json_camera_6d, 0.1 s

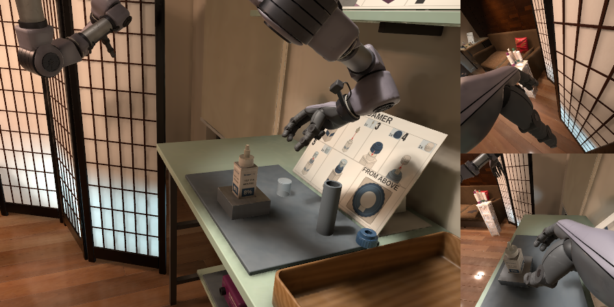R 158 -33 877, -64 74 20, -19 -40 89, 57, tips 15 11 125, 24 82 125, 5 83 125, -11 40 66, -27 38 59. L -496 -382 1345, 7 76 64, 94 17 -30, 96, tips 15 12 123, 26 -105 124, 5 -106 125, -16 -106 122, -40 -102 103. Base. Camera 495, 6 -93 -36
{"right": {"position": [0.158, -0.033, 0.877], "rotation": [-0.741, -0.538, -0.402, -0.192, -0.403, 0.895], "gripper": 0.057, "thumb": [0.015, 0.011, 0.125], "index": [0.024, 0.082, 0.125], "middle": [0.005, 0.083, 0.125], "ring": [-0.011, 0.040, 0.066], "little": [-0.027, 0.038, 0.059]}, "left": {"position": [-0.496, -0.382, 1.345], "rotation": [0.343, -0.622, 0.703, 0.937, 0.173, -0.304], "gripper": 0.096, "thumb": [0.015, 0.012, 0.123], "index": [0.026, -0.105, 0.124], "middle": [0.005, -0.106, 0.125], "ring": [-0.016, -0.106, 0.122], "little": [-0.040, -0.102, 0.103]}, "base": [0.000, 0.000, 0.000]}

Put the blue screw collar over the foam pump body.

{"right": {"position": [0.192, -0.019, 0.860], "rotation": [-0.816, -0.515, -0.264, -0.068, -0.367, 0.928], "gripper": 0.057, "thumb": [0.015, 0.011, 0.125], "index": [0.024, 0.083, 0.125], "middle": [0.005, 0.083, 0.125], "ring": [-0.012, 0.040, 0.066], "little": [-0.027, 0.038, 0.059]}, "left": {"position": [-0.496, -0.382, 1.345], "rotation": [0.343, -0.623, 0.703, 0.937, 0.174, -0.303], "gripper": 0.096, "thumb": [0.015, 0.012, 0.123], "index": [0.026, -0.105, 0.124], "middle": [0.005, -0.106, 0.125], "ring": [-0.016, -0.106, 0.122], "little": [-0.040, -0.102, 0.103]}, "base": [0.000, 0.000, 0.000]}
